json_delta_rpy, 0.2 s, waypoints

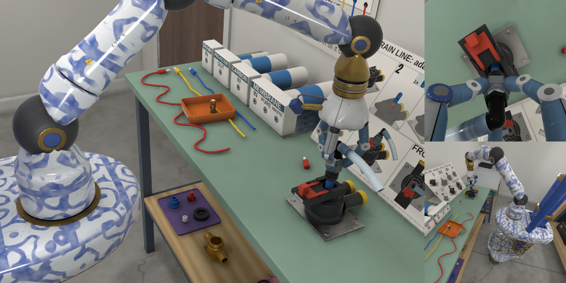R 559 -209 139, 0 0 -100, 87 49 0, 23, tips 0 -18 146, 18 10 146, -18 11 146. Base. Camera -20 -788 674, 39 74 -54, 89 -45 3

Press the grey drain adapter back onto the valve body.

{"arm": {"position": {"x": -0.3, "y": 0.2, "z": -18.8}, "rotation": {"roll": 0.1, "pitch": -0.4, "yaw": 0.5}, "grip": 0.06, "thumb": {"thumb_x": 0.0, "thumb_y": 23.4, "thumb_z": -13.8}, "index": {"index_x": -28.8, "index_y": -17.1, "index_z": -19.8}, "middle": {"middle_x": 29.9, "middle_y": -17.3, "middle_z": -21.1}}, "base": {"forward": 0.1, "left": 0.1, "turn_left": 0.0}}
